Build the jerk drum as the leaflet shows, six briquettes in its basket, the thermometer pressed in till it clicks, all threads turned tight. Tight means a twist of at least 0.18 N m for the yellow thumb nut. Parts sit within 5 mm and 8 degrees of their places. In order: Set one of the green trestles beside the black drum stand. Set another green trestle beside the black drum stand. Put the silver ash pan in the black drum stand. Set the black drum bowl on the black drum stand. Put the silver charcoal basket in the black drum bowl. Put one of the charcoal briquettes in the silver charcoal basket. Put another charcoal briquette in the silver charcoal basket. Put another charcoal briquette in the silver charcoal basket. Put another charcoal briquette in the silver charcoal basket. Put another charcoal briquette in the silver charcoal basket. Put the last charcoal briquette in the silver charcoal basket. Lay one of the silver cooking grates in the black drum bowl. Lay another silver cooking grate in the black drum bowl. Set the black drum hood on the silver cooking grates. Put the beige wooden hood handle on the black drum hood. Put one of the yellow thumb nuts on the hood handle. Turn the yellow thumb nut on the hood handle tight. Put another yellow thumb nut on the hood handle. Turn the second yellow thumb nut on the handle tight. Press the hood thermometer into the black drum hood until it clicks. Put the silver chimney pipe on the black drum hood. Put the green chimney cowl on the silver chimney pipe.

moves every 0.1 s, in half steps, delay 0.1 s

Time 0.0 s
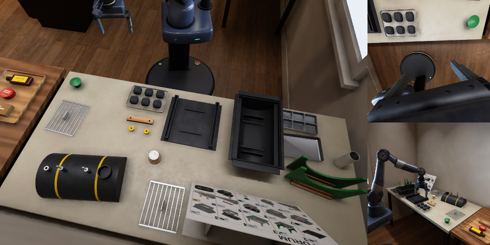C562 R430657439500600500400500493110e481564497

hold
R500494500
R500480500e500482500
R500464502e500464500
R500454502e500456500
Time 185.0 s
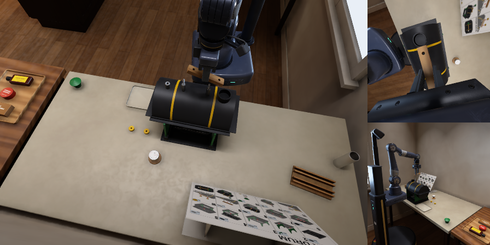C562 R522631357499600501483500402022e540548435

B502533500
B501522500
B501511500
hold
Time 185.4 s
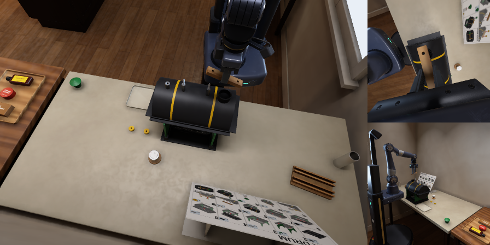C562 R535631356499600501483500402022e555548434

hold
hold
hold
R474494501
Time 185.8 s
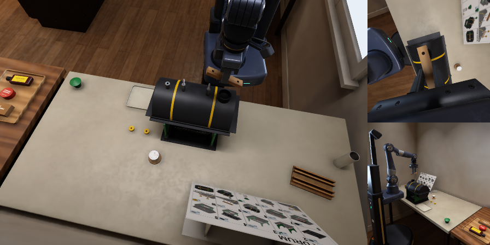C562 R534631356500600501483501402022e555548434

R446490505500502500500
R420496506
R408510505500502500500
R424528503
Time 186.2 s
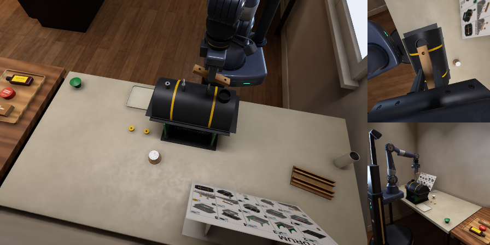C562 R521630357500600501482501402022e555548431

R446542503500502502500
R474532503
R492516501
hold
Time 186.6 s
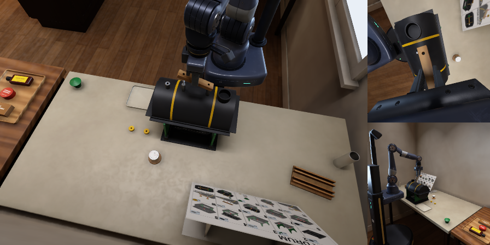C562 R512637357500600501480501402022e551548425

hold
hold
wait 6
R500500500499500494500
R500500498496500486500
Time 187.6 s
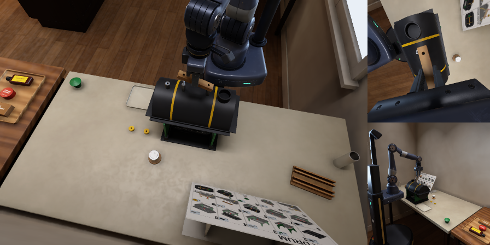C562 R512637357500600501480501402022e551548425

R500500498496502480500
R500500498495502474500
R500502498493500473500
R500502498493500475500
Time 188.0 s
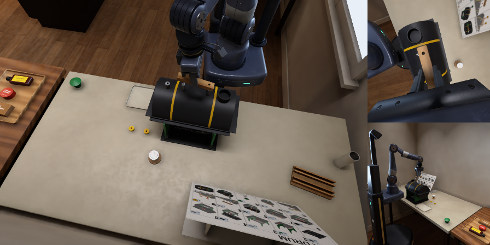C562 R512637357517599497480500402022e549549423

R500500498495502478500
R502498500498502482500
R502498500499500490500
R500500500500500496500
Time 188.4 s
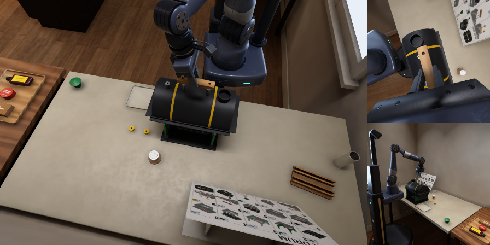C562 R512637356531595493479500402022e545549419

hold
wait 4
R500498502
hold
hold
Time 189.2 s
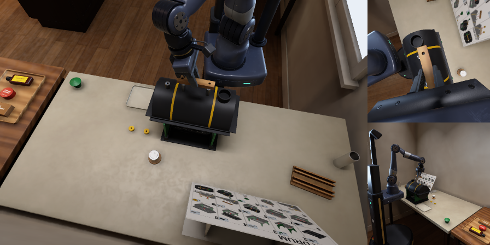C562 R512637356532594493479500402022e544549419

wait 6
R503504512
R507508523
R505510526498500500500
R502508520
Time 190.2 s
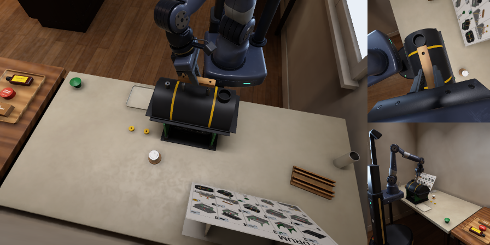C562 R513638360532594493479500402022e545549421

R501508512
R503508506
hold
hold
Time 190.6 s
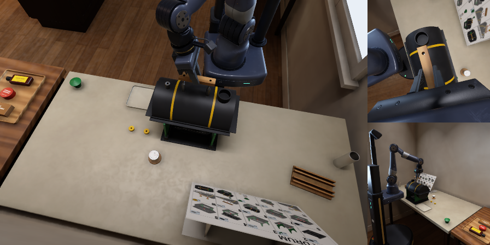C562 R514640362532594493479500402022e547549422

hold
R500502500
R500506500
R500510500
R500510500
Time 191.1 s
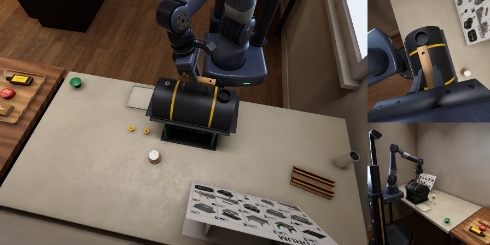C562 R513641362532594493479499402022e546549422

R500510500
R500510500
R500508500
R500508502
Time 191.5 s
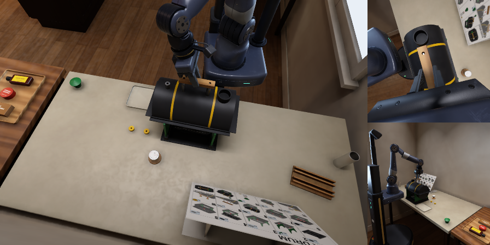C562 R513644362532594493479500402022e545549421

R500510502
R500510500
R500510500
R500510500
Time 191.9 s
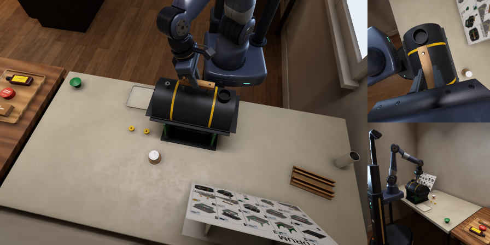C562 R513646362532594493479499402022e545549420

R500510500
R500508500
R500508500
R500510502
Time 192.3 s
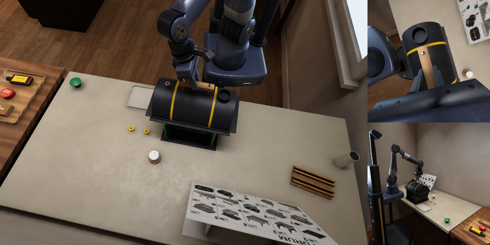C562 R513648362532594493479500402022e544549419

R500508502
hold
R500500500
hold
hold
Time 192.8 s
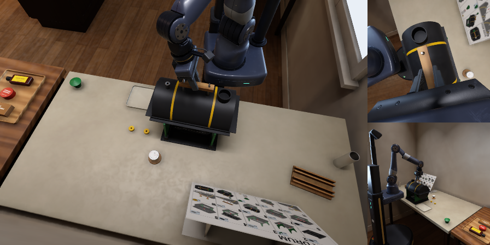C562 R513648362533594492479500402022e543550419

hold
R500500500500500500500
hold
R500500502500500500513
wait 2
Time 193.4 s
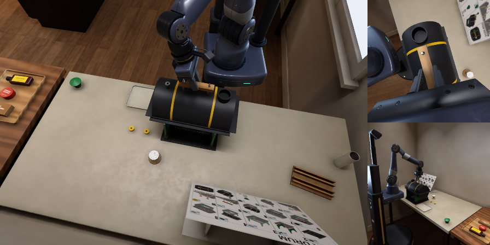C562 R513648362533594493479500402027e543550419

hold
R498490500500500502500
R496468500500500504500
R482450500501498506500
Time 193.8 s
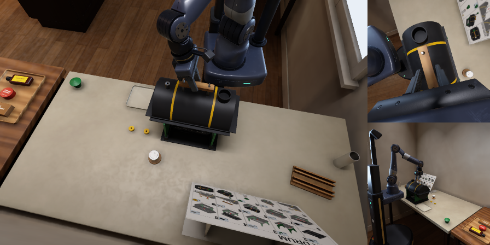C562 R513647362532595493479500402035e544549419

R454440500503498510500
R427444499503500512508
R411466497503500512500
R401492496503500510500
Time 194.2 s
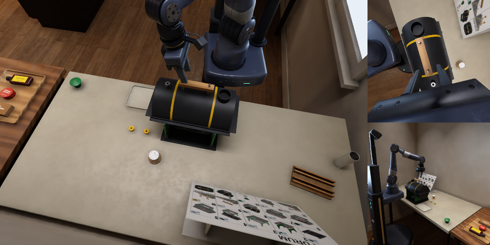C562 R501635362524597495480500402043e545549421

R400520492501500510500
R404538490501500510500
R410552489501500510500
R418562488501500508500
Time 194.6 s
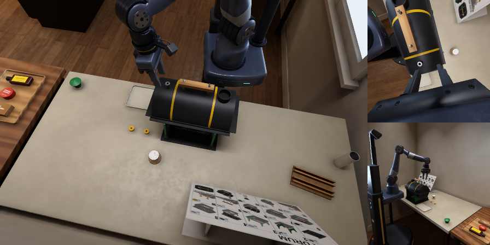C562 R480640360518598496480500402043e533552413

R426570487501500508500
R432576486501500508500
R436580488501500508500
R440586489501500508500
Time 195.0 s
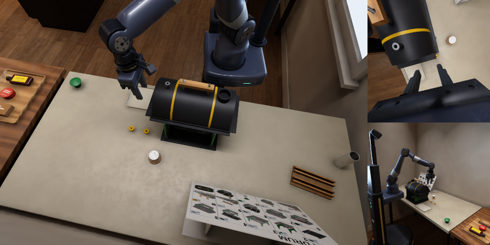C562 R463655357513599497480500402043e519559405

R448588488501500508500
R452588490501500508500
R457592491501500508500
R463596491501500508500
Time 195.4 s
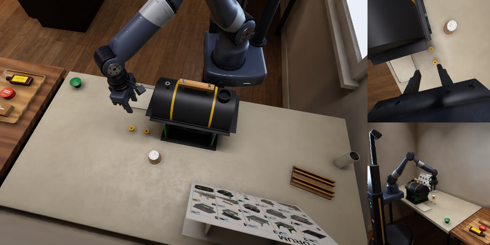C562 R452675354508600499480500402043e506569397

R469596492501500508500
R475594493501500508500
R483586496501500508500
R490568497501500506500
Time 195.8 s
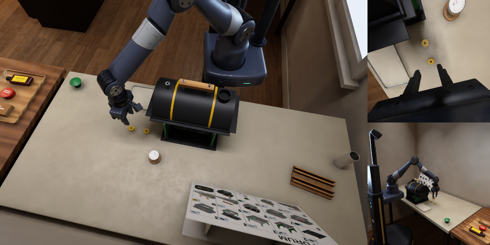C562 R445696353503600500480501402043e496581391

R496542500
R500518500
R502504502498500502500
hold
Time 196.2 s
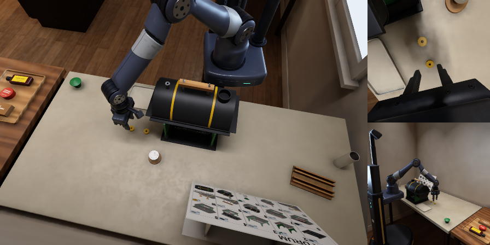C562 R444705352501600500480500402043e493587388

hold
hold
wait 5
R500520498502500500500
R498542496
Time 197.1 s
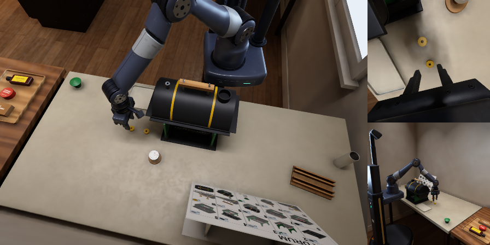C562 R444705352500600500480500402043e493587388

R500552496
R500548500
R500532500
R500516500
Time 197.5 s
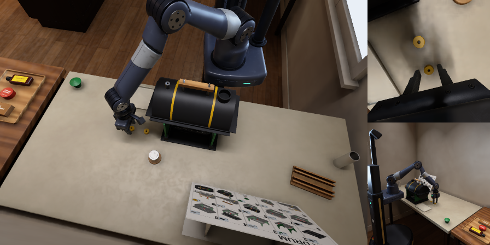C562 R444716352501600501480501402043e489594385

hold
R502500502
hold
hold
R500498502500500502460
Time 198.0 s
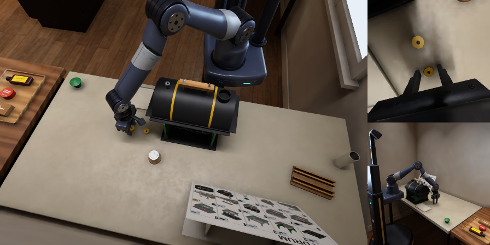C562 R443717352500600501480501402043e489595385

R500498500500500502460
R502500500500500500462
hold
R502500502
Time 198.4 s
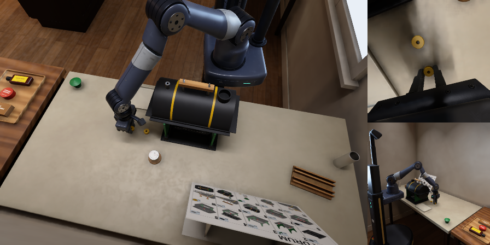C562 R443717351500600501480500402024e489595384

hold
R502496502
R502476502500498500500
R502448500500496500500
R506422499500494500500
R512406501500492500500
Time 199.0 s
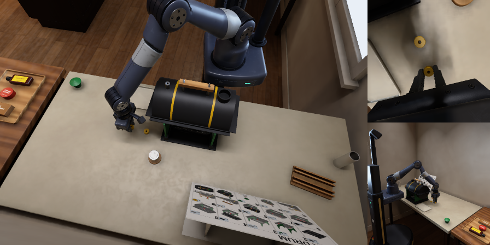C562 R444711352500600501482501402024e491591386

R520400502500492500500
R529398503500492500500
R535400504500494500500
R539404505500494498500
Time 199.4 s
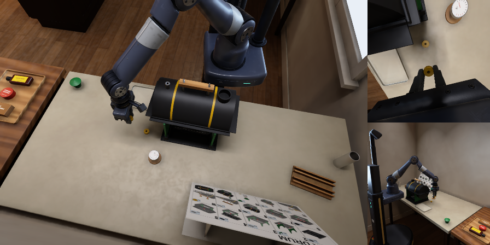C562 R448690352499600500487500401024e500578391

R543404505
R545406506500496500500
R549410506500494500500
R553410506
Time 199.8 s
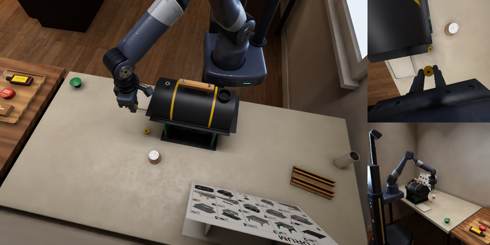C562 R457669353499600500491500400024e513565398

R555414507500496498500
R560414509500496498500
R563418508502496500500
R567422508502496500500
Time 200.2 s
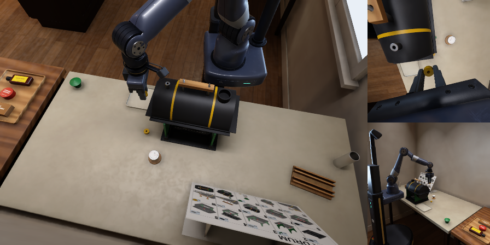C562 R469650354500600500494500400024e526556406

R572428509500494498500
R578436509
R588446509500496500500
R594458509500496500500
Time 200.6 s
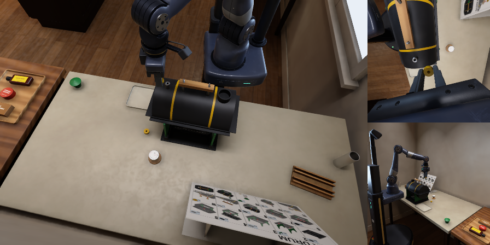C562 R485634356500600500498500400024e540551415

R596478510500496498500
R600494510500494498500
R600512508
R596526506500496498500
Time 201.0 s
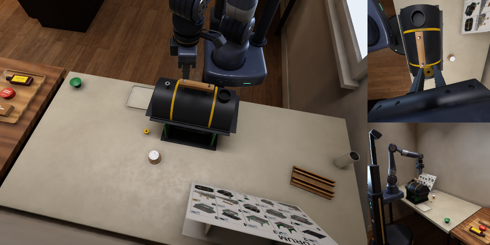C562 R506628358499600500502500400024e552548426

R577534505500494498500
R553534504
R527524503
R510512501500498500500
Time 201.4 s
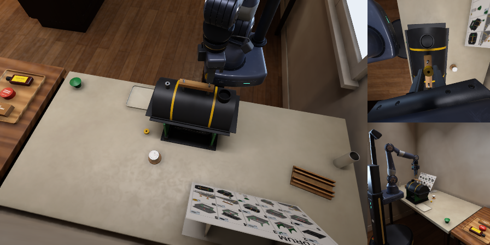C562 R523635359500600500505500400024e555548432

R502506500
hold
hold
hold
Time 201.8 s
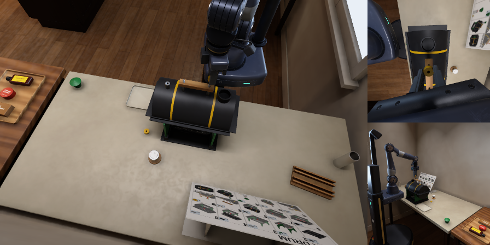C562 R525637359500600500506500400024e555548432

hold
hold
R498500498
hold
R498500500
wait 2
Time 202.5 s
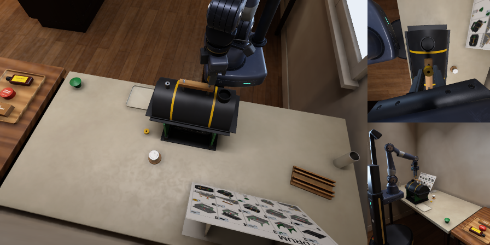C562 R524637359500600500506500400024e555548432

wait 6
R498504500
R496508500
R496510502
R498510502
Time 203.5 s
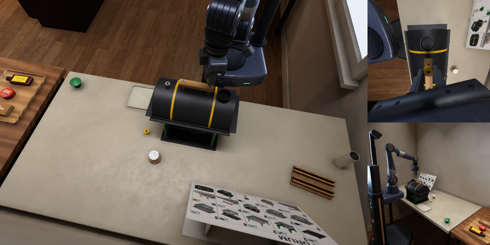C562 R524638359500600500506500400024e555548431

R500510500
R498510500
R498510500502500498500
R500510500
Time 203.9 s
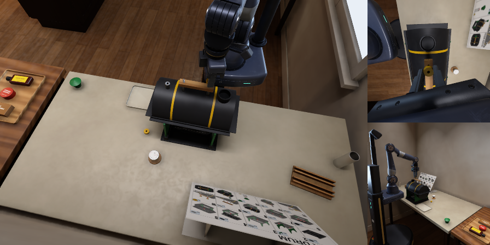C562 R524640359500600500506500400024e554548431

R500510500500500500500
R500508502
R498512500
R498512500
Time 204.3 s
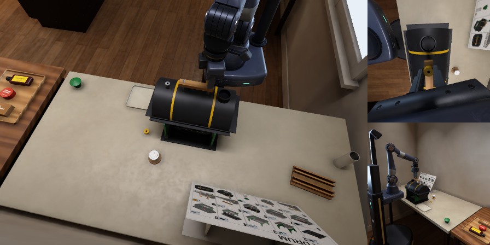C562 R524642360500600500506500400024e554548429

R500510500
R500508500
hold
hold
R500500500
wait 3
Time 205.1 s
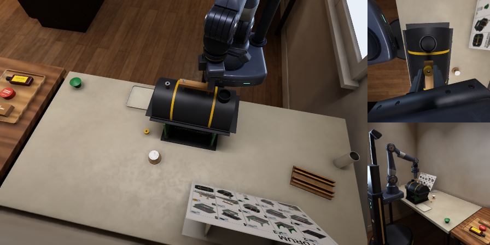C562 R524644360500600501506500400024e554548429

R500504500500546500500
R500506500500592500500
R500508498500608500500
R498508498500610500500
